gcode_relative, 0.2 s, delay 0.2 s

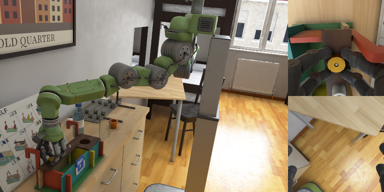R 161 -721 226, 34 -28 -90, -71 -71 -5, 126, tips 18 -74 147, 18 74 147, -18 74 147, -18 -74 147. L 444 667 113, 1 -1 -100, 100 -6 1, 13, tips 18 15 147, 18 -15 147, -18 -14 147, -18 15 147. Base. Camera -92 1393 686, 24 -92 -32, -96 -28 9

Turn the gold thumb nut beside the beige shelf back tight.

T2 G91 G1 X0.0 Y0.0 Z0.0 A0.0 B0.0 C0.0 S2.8
T2 M100 (thumb) 0.0 -2.4 0.0
T2 M100 (index) 0.0 2.4 0.0
T2 M100 (middle) 0.0 2.9 0.0
T2 M100 (ring) 0.0 -3.0 0.0
